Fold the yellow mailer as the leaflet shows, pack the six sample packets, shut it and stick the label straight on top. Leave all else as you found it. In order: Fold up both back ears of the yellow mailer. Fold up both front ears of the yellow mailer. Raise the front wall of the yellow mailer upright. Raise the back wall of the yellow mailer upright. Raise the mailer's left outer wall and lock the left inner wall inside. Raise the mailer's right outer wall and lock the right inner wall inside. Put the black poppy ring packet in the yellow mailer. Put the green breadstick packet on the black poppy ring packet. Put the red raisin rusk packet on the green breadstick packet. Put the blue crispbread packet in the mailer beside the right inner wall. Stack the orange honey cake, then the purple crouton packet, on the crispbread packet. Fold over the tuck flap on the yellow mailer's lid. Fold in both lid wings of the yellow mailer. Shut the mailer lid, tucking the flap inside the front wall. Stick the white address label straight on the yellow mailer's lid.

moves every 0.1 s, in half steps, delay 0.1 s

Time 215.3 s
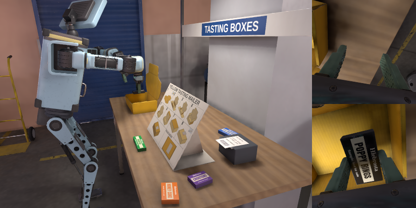C518 R460602646499600500468500595049e455537570 L429588688516598506468500595060e365529739

hold
hold
R500542500
R500582500
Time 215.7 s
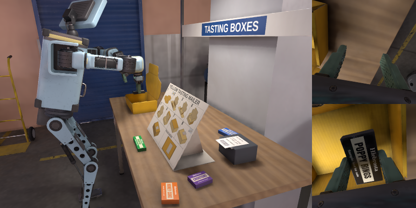C518 R461602646500600500468500595049e456537569 L429588688516598506468500595060e365529739

R500602500
R501592501
R500570500e487530510
R500540500501502499521
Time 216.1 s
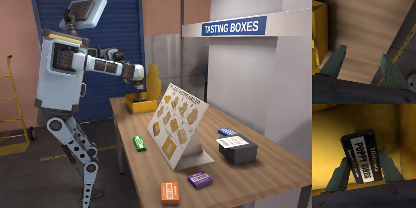C518 R461621646499600500468500595049e452548572 L429588688516599506468500595060e365529739

R500516500
R499506499500500500500
hold
R500492500
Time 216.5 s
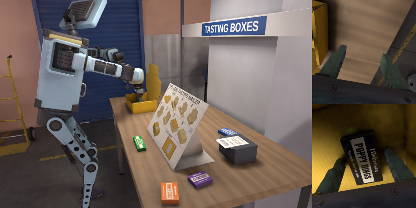C518 R461626646500600500468500595070e451550572 L429588688516598506468500595060e365530739

R500456500
R500418500
R500400500
R500404492497504500500e519448488
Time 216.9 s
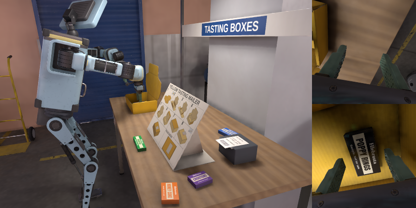C518 R461617646500600500468500595070e453546571 L429588688516598506468500595060e365530739

R501428455493524498500e522454465
R504452414487546495500
R506470393485554492500
R505476388485554492506
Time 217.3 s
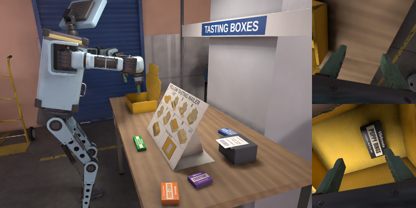C518 R461601637502600495485505599070e458536562 L429588688516598506468500595060e365529739

R502480388486552491500e515482420
R502484388486552488500e511482418
R502490385486550488500e507488417
R502496385488546490500e501492417
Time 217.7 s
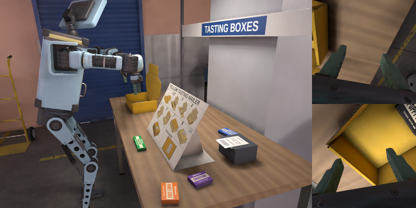C518 R462596613505599484525514596076e461533545 L429588688516598506468500595060e365529739

R503498387489542488500
R503500387490542487506
R502506385490540487500
R502508388490536487500
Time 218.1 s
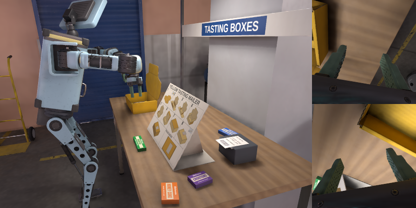C518 R462595592507597476552517584076e460531526 L429588688516598506468500595060e365530739

R503510390490532487500e473494416
R503512390492530488500e467492416
R506514390493528487500e461494415
R506518390493528487500
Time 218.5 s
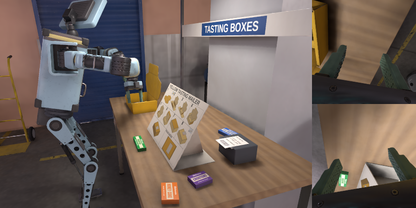C518 R463597567509594468574515566082e454530507 L429588688516598506468500595060e365529739

R507516391495526489500
R507518394495522489500
R507520391495522489500
R509520393496520490500
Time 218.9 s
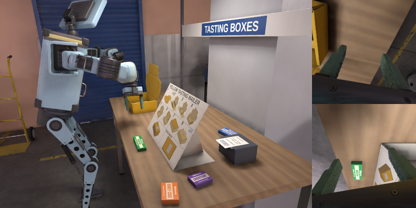C518 R465601541511592461587509547082e444531489 L429588688516598506468500595060e365529739

R509522393496520490500e438488437
R510522394496518490500
R512522393496516490500
R511522401496514490500
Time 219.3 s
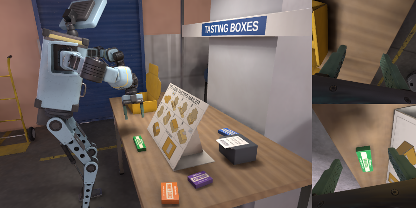C518 R467606517512590457594504534082e430529475 L429588688516599506468500595060e365530739

R507514438497510494500
hold
hold
hold
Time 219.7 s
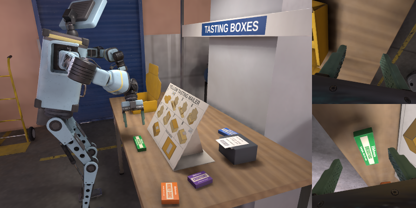C518 R468609503512588455596500527082e422529469 L429588688516598506468500595060e365530739

hold
hold
R515522464500498500500
R526544429500496500485
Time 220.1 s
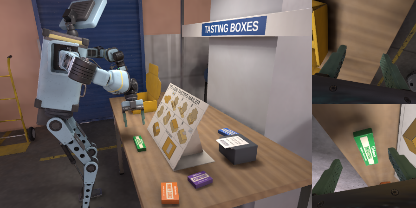C518 R469609503513588455596500527082e423529470 L429588688516598506468500595060e365530739

R526564420
R520570434500498500471
R514556459
R508534479500498500482
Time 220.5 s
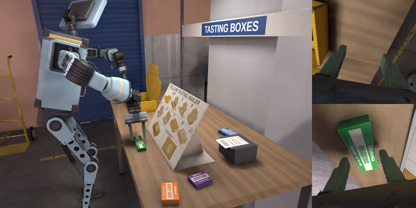C518 R474621489513588455596501529053e420530468 L429588688516598506468500595060e365530739

R502516493
hold
hold
R499502499500500500492
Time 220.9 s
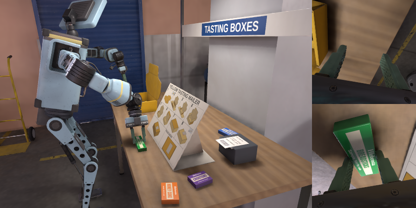C518 R475625487513588455596500529041e421531469 L429588688516598506468500595060e365529739

R497478497
R498452504
R496448542503494500500
R489462585503488503500
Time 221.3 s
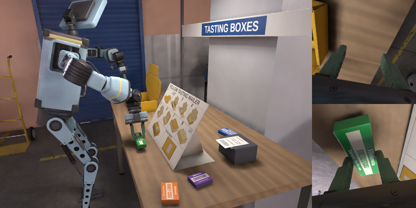C518 R475620487514588455596500529041e419530467 L429588688516599506468500595060e365530739

R488470604503486503500e539500524
R490472606503484503500
R488472604504484504500
R486474604503484506500
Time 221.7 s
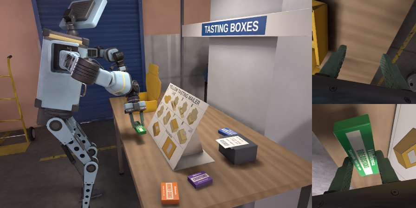C518 R472612510517590459591501541041e425529471 L429588688516599506468500595060e365529739

R486472604503484503500
R486472604503482503500e555504550
R486474604504482504500e558498555
R486474604504480504500e556498560
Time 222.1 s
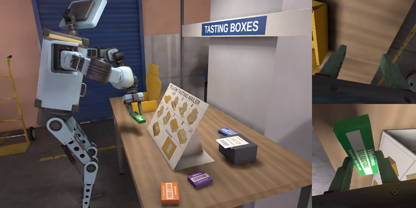C518 R469606532520591464585503552041e436531480 L429588688516599506468500595060e365529739

R484476606504480502500e555502567
R484476606504480502500e552502572
R484474606503478503500e550502576
R484474606503476503500e546500581
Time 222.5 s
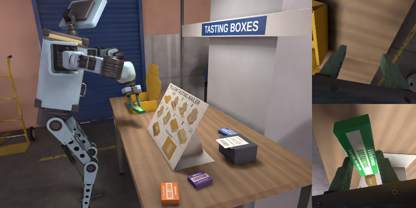C518 R465600555523592469576502565041e448531495 L429588688516598506468500595060e365529739

R483478604504476502500e541498585
R484478606504474502500e536496587
R483480607504472502500e531498591
R484480608503472500500e526496591
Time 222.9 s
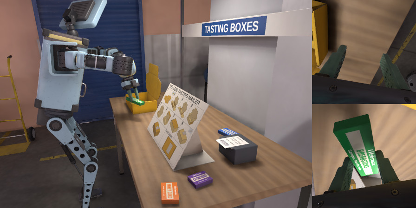C518 R461595578527593476563502578041e457531513 L429588688516599506468500595060e365530739

R483484607503470500500e519496593
R485484610504466499500e513494590
R488488610504464499500e507494589
R490492609503462497500e503496588
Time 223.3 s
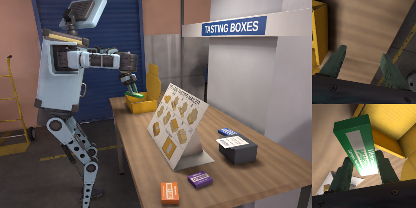C518 R458592602532594485542500591041e462530534 L429588688516599506468500595060e365529739

R493496609502458496500e498496585
R495504612502452496500e492498582
R504514612502448493500e488500575
R511526608500444489500e485506566
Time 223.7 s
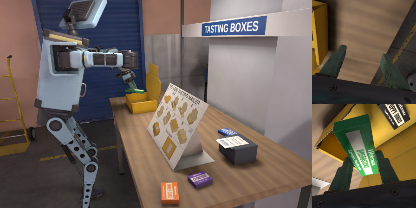C518 R457591623537593495516499599041e461529553 L429588688516598506468500595060e365530739

R521542598500442486500e486514555
R529548586500444486500e487518542
R521534552500464489500
hold
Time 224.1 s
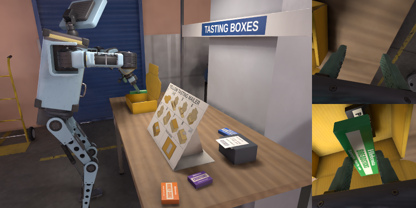C518 R461600646544589513470500596041e458531566 L429588688516599506468500595060e365530739

R501500499501498499500
hold
R501506499 L501502507500496500500
R500534500 L499510545499480501500
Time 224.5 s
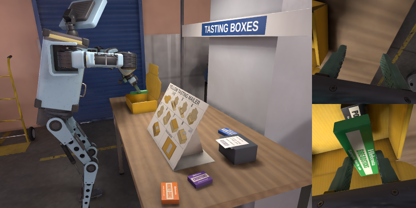C518 R461601647545588515468500595041e458532566 L429588688516598506468500595060e365530739

R501562501 L498516585497462503513
R501576501 L494520605500454503500
R501572501500498500500e488536508 L495520609501452501500
R500556500 L497520605501452501500
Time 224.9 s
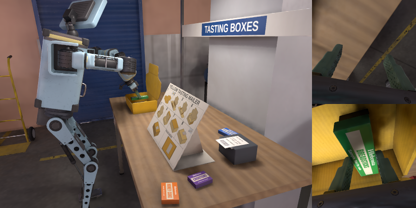C518 R462614647544588515468500595041e456539567 L428592706512599510443499582073e357530741

R500534500500500500516 L497520605501452501509
R499518499 L495522606501452501500
R500504500 L494520607503452500500e486496502
L495518606504452499500
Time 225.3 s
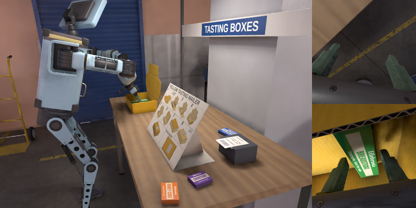C518 R462620647545588515467500595057e454543569 L427596729507599514417498556082e350530742

L497518607506452497506
L497520607507452499500
R500494500 L495520606507452499500
R500468500 L497520605506454497500
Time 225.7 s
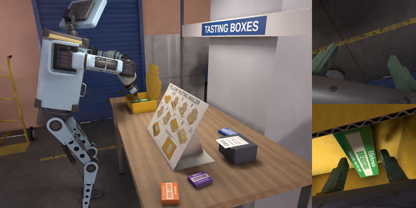C518 R462620647544588515467500595057e455543569 L426601752501598519403497523088e349531743

R500436500e512460492 L497520605507454496500
R500422500e513450490 L497518605509454495500
R499420496e512452489 L497516599509456495500
R489424477e515456472 L500512561506474497500
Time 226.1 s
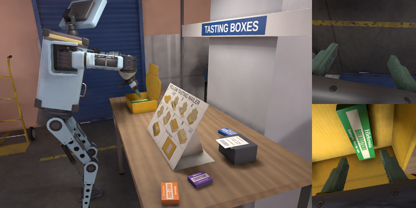C518 R462607647545588515467500595057e456536567 L425605775496597524401499488088e354533742

R482424454e518452455 L501504521503490500500
R483426442e519452447
R489424439500500500500e514452442
R498424439e512452437
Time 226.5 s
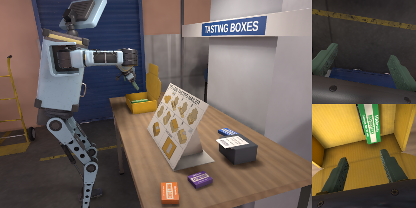C518 R459590637544588515467500595057e460526559 L425606780494597525402500480088e358534741

R505424441e508452435
R514426440e505456432
R524426441e501456431
R533426444e496458429
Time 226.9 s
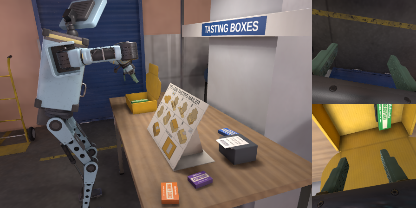C518 R461574624544588515467500595057e462516545 L425606780494597525402500480088e357534741

R538428447e492462430
R544428450e489468433
R544434456e488472443
R528458474
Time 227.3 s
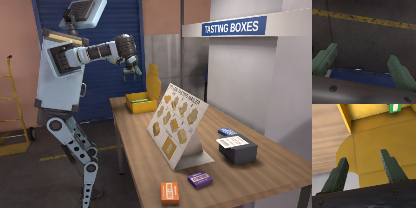C518 R469558613544588515467500595057e460508530 L425606780495597525402500480088e357534741

hold
R501500501
hold
hold
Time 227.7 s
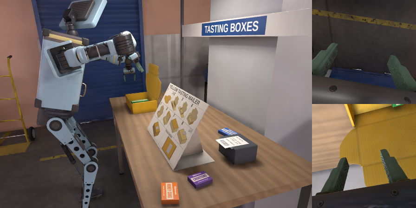C518 R472554611544588515468500595057e459506526 L425606780494597525402500480088e357534741

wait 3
L501498501
hold
L501500499
hold
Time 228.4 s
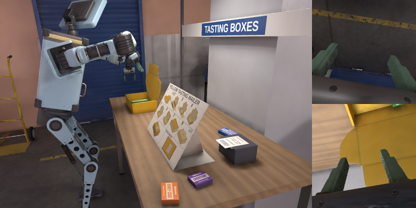C518 R472554611544588515468500595057e459506526 L426606780495597525402500480088e358534741

B501500497
B504499487
B509499472
B514498457
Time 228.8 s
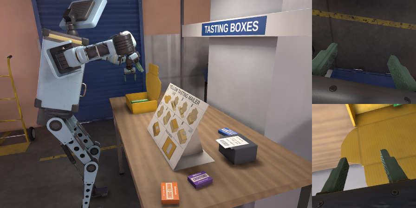C518 R472554610544588515468500595057e459506525 L427606779495597525402500481088e360534741

B518498446
B521497437
B523497431
B524496427
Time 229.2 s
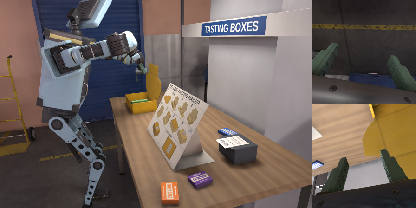C518 R480554592546588507484500599057e453506510 L463606766499597525400500497088e390534739

B524496426
B523496429
B520497437
B517497445
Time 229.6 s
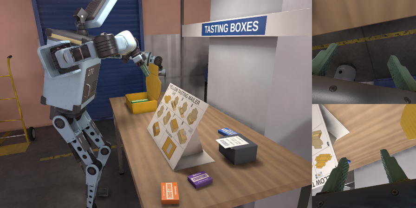C518 R486555565547588497506500600057e442506491 L508606738504597525402499519088e430534728

B514498457
B510499470
B505500484
hold
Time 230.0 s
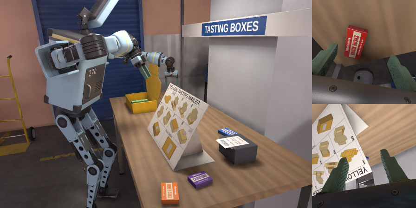C518 R487555547546588491519500598057e433506480 L531606717508597525405499532088e453534717

hold
hold
hold
hold
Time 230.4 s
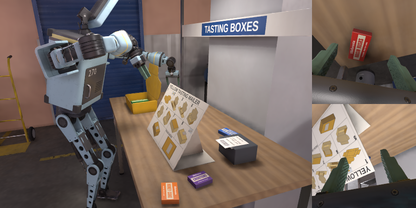C518 R486554547546588490520500598057e433506480 L532606716508597524405500532088e454534717

hold
hold
L513530529
L527562555500502500484
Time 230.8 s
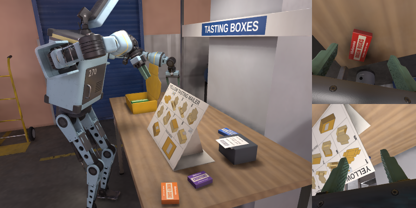C518 R486554547546588490520500598057e433506480 L533606716508597524405500532088e454534717

L527582557
L523582545501500499476
L513562529
L507538513
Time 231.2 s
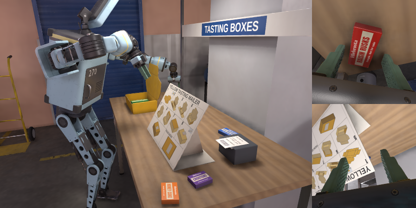C518 R486555547546588490520500598057e433506480 L538622726508597524406499533059e460542708

L503516506
hold
hold
L500500500500500500485
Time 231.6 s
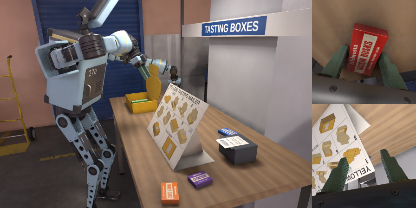C518 R486554547546588490520500598057e433506480 L538627728508597524406500533056e462546703

hold
hold
hold
L500496500
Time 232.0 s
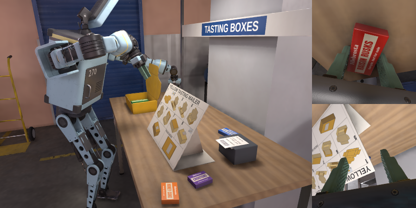C518 R486554547546588490520500598057e433506480 L538627728508597524406500533047e462546703

L500472500500500500492
L500442500
L497416500
L496404496e479448539
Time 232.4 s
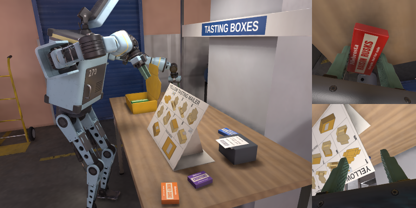C518 R486554547546588490520500598057e433506480 L538618728508597525406500533047e461542707

L488406476e475448540
L479414451
L473418440
L474418437
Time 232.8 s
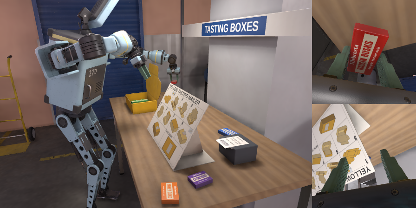C518 R486555547546588490520500598057e433506480 L536601723509596525406500533047e455532716

L472422438
L472424436499500501500
L471422437
L471422434
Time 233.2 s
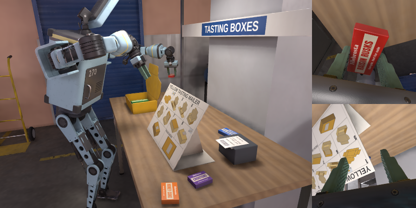C518 R486554547546588490520500598057e433506480 L529581708509596525406500533047e452527720

L468424434e501474499
L467426433e504474496
L465428431e509478492
L464432430e513480488
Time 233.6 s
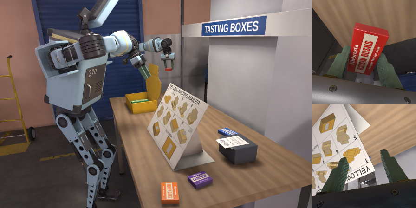C518 R486554547546588490520500598057e433506480 L522564694509596525406500533047e451522720

L462432428
L461434427
L458438424e519464479
L457442422e516444476
